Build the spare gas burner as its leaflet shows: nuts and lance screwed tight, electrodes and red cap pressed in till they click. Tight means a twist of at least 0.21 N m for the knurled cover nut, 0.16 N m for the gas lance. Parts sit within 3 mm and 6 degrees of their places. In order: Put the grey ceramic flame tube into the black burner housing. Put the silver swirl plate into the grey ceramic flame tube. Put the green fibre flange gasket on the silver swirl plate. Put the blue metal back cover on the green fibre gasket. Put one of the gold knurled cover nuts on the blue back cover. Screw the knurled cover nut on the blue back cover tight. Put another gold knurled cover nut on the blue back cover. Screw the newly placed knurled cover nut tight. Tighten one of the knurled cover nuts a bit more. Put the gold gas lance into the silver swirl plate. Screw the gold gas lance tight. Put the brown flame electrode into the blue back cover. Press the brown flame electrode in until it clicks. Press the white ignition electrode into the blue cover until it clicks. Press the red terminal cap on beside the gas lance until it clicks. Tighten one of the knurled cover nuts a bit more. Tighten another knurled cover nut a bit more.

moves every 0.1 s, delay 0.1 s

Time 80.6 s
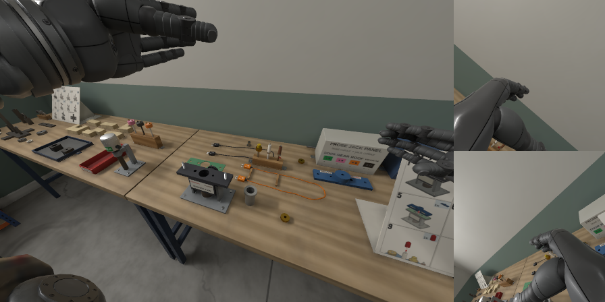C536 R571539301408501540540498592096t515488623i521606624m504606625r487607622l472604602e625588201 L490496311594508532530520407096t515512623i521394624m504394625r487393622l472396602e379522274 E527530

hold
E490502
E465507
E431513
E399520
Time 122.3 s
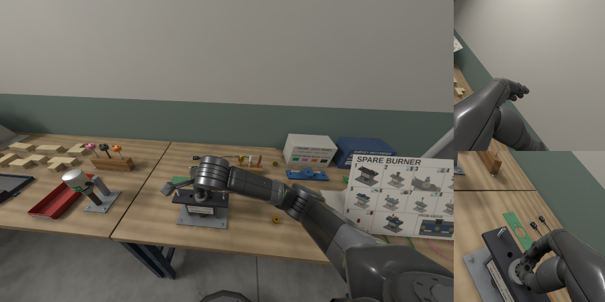C540 R476614331498600500458499591009t515533625i524556626m506558625r490543556l478542551e557603314 L434496296549508587584519450096t515512623i521394624m504394625r487393622l472396602e381516186 E485538

R501505500
R501505500
hold
hold
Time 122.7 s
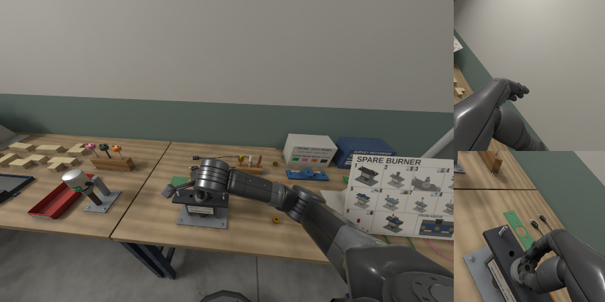C540 R476616331498600501458499591009t515533625i524556626m506558625r490543556l478542551e558604313 L434496296549508587584519450096t515512623i521394624m504394625r487393622l472396602e381516186 E485538

R501499501
hold
R501500501
hold
hold
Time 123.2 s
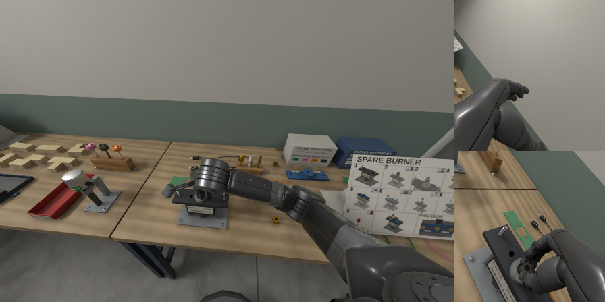C540 R476616331498600501458499591009t515533625i524556626m506558625r490543556l478542551e558604313 L434496296549508587584519450096t515512623i521394624m504394625r487393622l472396602e381516186 E485538

hold
Rt501508498i499496499m500496499
R502500501500499500500t500499500i500499500m500499500
Ri500501500m500501500
Rt500499500i500501500m500502500
R501500500t500499500i500503500m500503500
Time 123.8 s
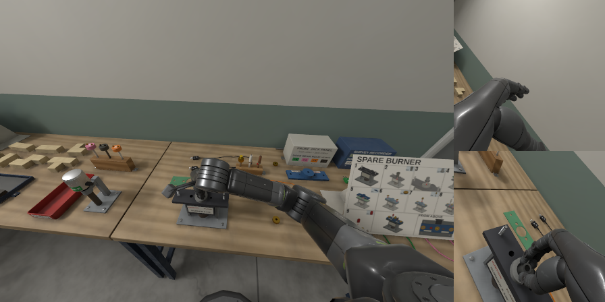C540 R476616331498600501457499590012t515531625i524557626m506559626r490543556l478542551e558604313 L434496296549508587584519450096t515512623i521394624m504394625r487393622l472396602e381516186 E485538

Rt500498500i500503500m500503500
Rt500495499i500509499m500505499r500498503l500499503
Ri499506499r500497504
R501500501i499503500m500502500r500498506l501498506
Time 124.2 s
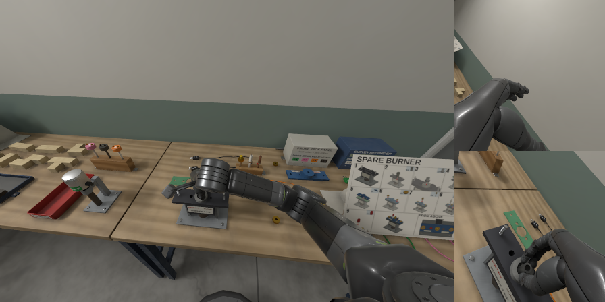C540 R476616331498600501457499590020t515528624i524563626m506563625r490542558l478541552e558604313 L434496296549508587584519450096t515512623i521394624m504394625r487393622l472396602e381516186 E485538

Rt500501500l500499504
Rt500503500i500499500r500500503l500500503
Rr500500502l500500502
Rr500500502
